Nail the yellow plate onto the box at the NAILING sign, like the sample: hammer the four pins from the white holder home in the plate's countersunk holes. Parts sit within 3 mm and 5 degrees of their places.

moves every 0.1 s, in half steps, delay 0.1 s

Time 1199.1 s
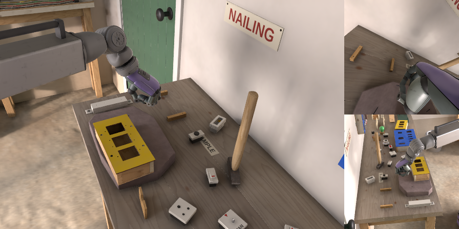C538 R482628420486599500599514502000t517543602i521552602m507534581r492530573l483531565e446573397

R500486486494472491500
R501484484491466489500
R500484481489464488500
R500484481489464488500
R500484481492464487500
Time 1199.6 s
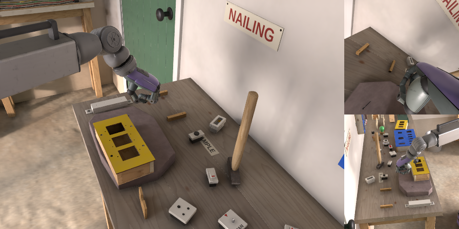C538 R483626417494599491597508524000t517543602i521552602m507534581r492530573l483531565e443572392

R500482481492462487500
R500482481489462488500
R500484481489462488500
R500484481488464485500
R499484480485468483500
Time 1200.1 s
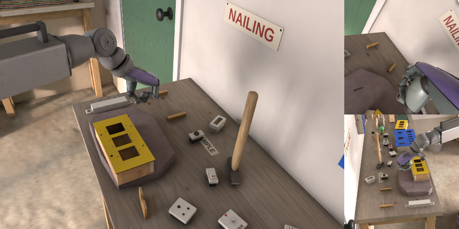C538 R484622413509598482585502553000t517543602i521552602m507534581r492530573l483531565e441570385

R498484482481472478500
R499484483479476477500
R498486484477480473500
R497486483477482473500
R497486483475484472500
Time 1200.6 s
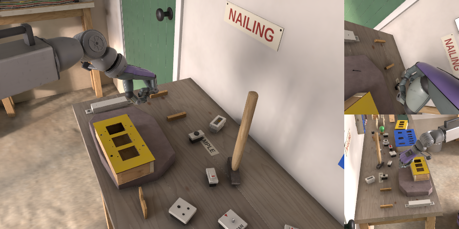C538 R485618408532590471570498572000t517543602i521552602m507534581r492530573l483531565e435571381

R498486482475484472500
R499488483477482470500
R498490484477482473500
R498490484479486477500
R499490487483490482500
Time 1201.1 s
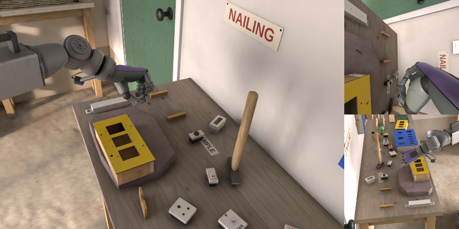C538 R485615404557573461558499582000t517543602i521552602m507534581r492530573l483531565e427575380

R498494492491494489500
hold
hold
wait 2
R499496497
Re500500500
